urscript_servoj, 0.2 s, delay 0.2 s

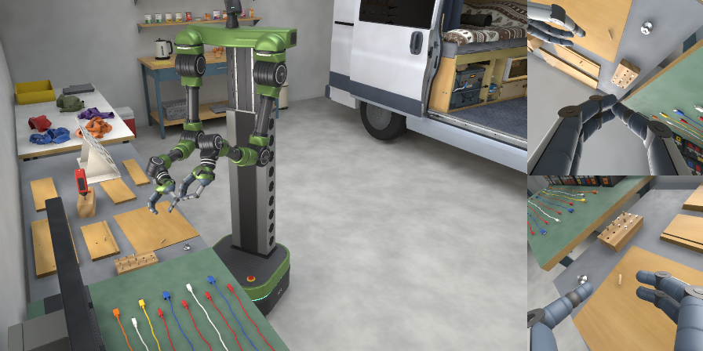R joints -7 0 93 65 -63 52, 600 -36 122, 70 33 -63, 25 -94 -22, 55, tips 0 -37 137, 12 35 137, -12 34 136. L joints -7 11 112 -16 -87 -85, 638 131 256, 54 -47 -70, 30 88 -36, 0, tips 0 4 144, 12 -6 146, -12 -6 146. Torso joints 661. Base. Camera 1778 1104 1045, -79 -43 -43, -47 88 -1
servoj([-0.1164, -0.0013, 1.6273, 1.1409, -1.0961, 0.9106]) # right
rq_move(144) # right
set_thumb([0.000, -0.037, 0.137]) # right
set_index([0.012, 0.035, 0.137]) # right
set_middle([-0.012, 0.034, 0.136]) # right
servoj([-0.1170, 0.1993, 1.9552, -0.2850, -1.5119, -1.4794]) # left
rq_move(255) # left
set_thumb([0.000, 0.004, 0.144]) # left
set_index([0.012, -0.006, 0.146]) # left
set_middle([-0.012, -0.006, 0.146]) # left
set_torso([0.661])
set_base([0.000, 0.000, 0.0000])

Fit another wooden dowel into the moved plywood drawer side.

servoj([-0.2334, 0.1516, 1.5056, 0.7932, -1.0143, 1.6053]) # right
rq_move(211) # right
set_thumb([0.000, -0.018, 0.130]) # right
set_index([0.012, 0.017, 0.131]) # right
set_middle([-0.012, 0.017, 0.131]) # right
servoj([-0.1193, 0.1988, 1.9558, -0.2880, -1.5115, -1.4765]) # left
set_index([0.012, -0.006, 0.145]) # left
set_middle([-0.012, -0.005, 0.145]) # left
set_base([0.000, 0.000, -0.0001])
